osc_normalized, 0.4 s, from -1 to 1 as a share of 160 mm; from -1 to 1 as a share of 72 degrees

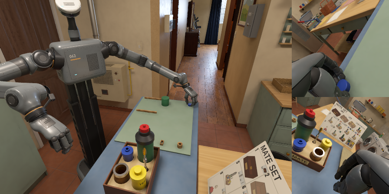R 577 -319 245, 1 0 -100, 94 34 1, 5, tips 16 36 124, 24 58 125, 6 58 125, -13 40 66. L 530 600 27, 3 1 -100, -100 0 -3, 25, tips 17 -23 124, 25 -65 125, 6 -63 125, -13 -41 67. Base. Camera 1106 -380 663, -66 59 -46, 68 73 -4

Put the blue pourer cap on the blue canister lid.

[0.000, 0.000, 0.000, 0.000, 0.000, 0.000, 0.89, 0.000, 0.000, 0.000, 0.000, 0.000, 0.000, 0.000, 0.000, 0.000, 0.000, 0.000, 0.000, 0.006, -0.042, 0.135, 0.000, 0.000, 0.000, 0.86, 0.010, -0.100, -0.035, -0.008, 0.036, -0.015, 0.000, 0.035, -0.020, 0.000, 0.000, -0.019, 0.000, 0.000, 0.000]
